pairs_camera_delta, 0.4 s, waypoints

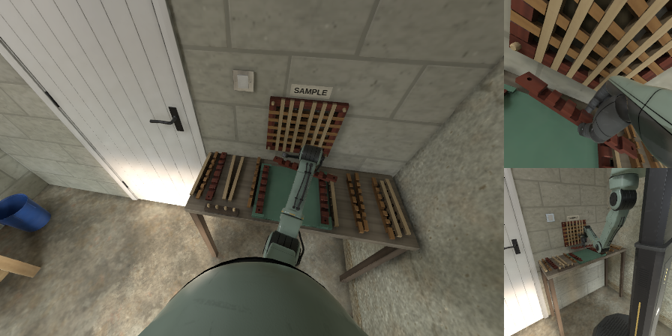R 260 -3 940, 4 60 80, 44 -72 53, 13, tips 20 33 149, 21 77 150, 8 54 76, -14 52 68. Base. Head 1 49. Camera 796, 0 -66 -76

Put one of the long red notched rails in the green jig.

position x=-37 y=-13 z=+29 rotation rx=+0.3 ry=-10.2 rz=-10.9 grip=-13 thumb thumb_x=+1 thumb_y=+14 thumb_z=-4 index index_x=+2 index_y=-15 index_z=-4 middle middle_x=+0 middle_y=+0 middle_z=+0 ring ring_x=+0 ring_y=+0 ring_z=+0 | base forward=+0 left=+0 turn_left=-0.1 | head pan=+0.0 tilt=+1.1
